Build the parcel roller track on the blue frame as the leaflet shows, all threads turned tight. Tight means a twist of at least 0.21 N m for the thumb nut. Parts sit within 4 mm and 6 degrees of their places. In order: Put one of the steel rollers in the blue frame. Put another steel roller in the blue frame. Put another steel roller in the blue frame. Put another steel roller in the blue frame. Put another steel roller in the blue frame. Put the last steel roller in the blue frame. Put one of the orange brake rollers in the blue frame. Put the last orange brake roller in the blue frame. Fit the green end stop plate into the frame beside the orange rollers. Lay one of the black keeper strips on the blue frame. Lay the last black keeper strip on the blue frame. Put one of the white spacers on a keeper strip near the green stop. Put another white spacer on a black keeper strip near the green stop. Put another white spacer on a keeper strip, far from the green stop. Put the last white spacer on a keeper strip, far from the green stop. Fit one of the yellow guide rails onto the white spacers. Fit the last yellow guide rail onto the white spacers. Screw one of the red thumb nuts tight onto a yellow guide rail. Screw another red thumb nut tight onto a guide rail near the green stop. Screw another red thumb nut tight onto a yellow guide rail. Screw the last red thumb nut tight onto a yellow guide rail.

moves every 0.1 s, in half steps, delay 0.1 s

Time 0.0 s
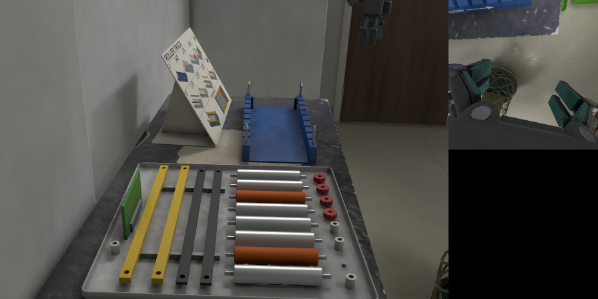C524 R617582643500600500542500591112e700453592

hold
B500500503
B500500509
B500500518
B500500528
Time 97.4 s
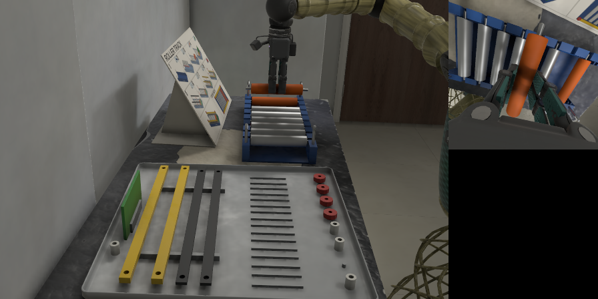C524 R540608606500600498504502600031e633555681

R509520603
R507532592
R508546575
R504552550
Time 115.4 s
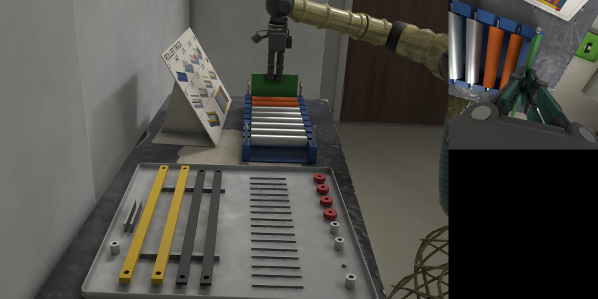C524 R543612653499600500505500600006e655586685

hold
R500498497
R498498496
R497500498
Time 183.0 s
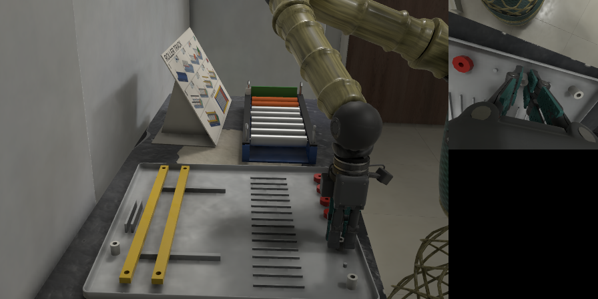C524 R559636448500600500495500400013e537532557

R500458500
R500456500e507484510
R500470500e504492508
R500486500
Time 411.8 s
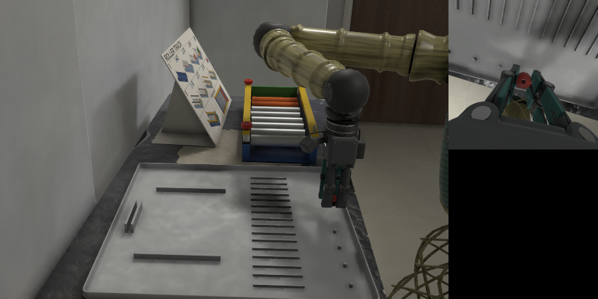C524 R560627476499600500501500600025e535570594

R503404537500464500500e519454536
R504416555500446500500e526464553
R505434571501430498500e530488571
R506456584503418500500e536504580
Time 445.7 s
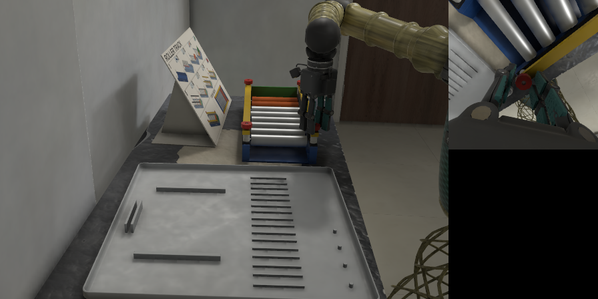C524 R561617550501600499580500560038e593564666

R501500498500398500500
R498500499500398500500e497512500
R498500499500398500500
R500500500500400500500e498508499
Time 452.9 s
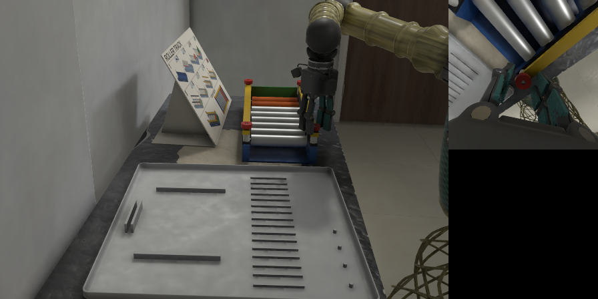C524 R561617550500600500588500548045e593564666

R500480500
R500460500e500490497
R500442497
R500434497
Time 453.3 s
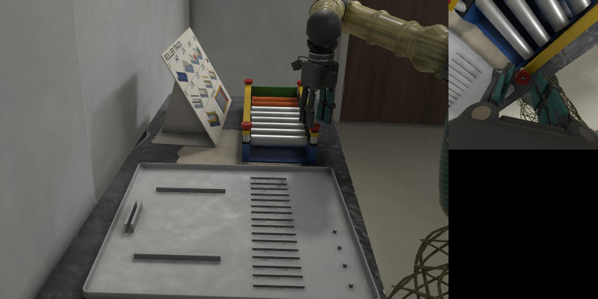C524 R561611550500600499588500547045e593562666

R501428498
R501420498e499470494
R500424500e495474489
R498434499
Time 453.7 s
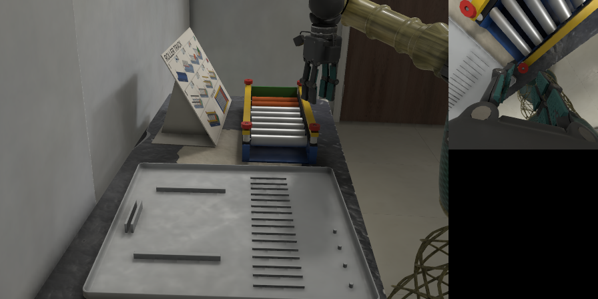C524 R561594550500600499588500548045e593555665

R500450497
R501470498
R500488500
hold
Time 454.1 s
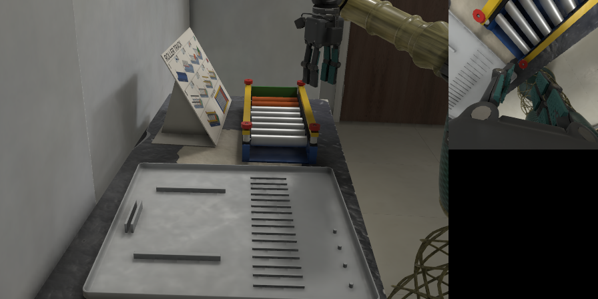C524 R561585550500600500588500548045e593550664

hold
hold
hold
hold
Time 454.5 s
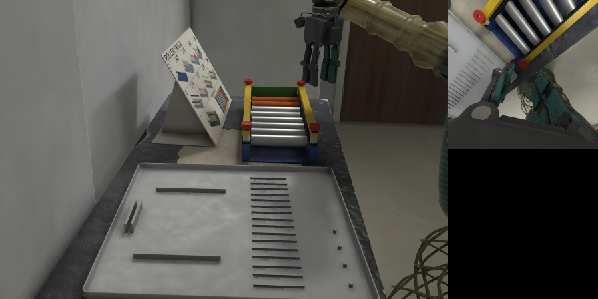C524 R561585550500600500588500548045e593550664

hold
hold
hold
hold
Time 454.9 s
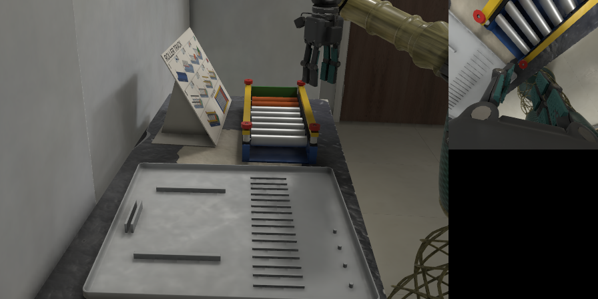C524 R561585550500600500588500548045e593550664

done
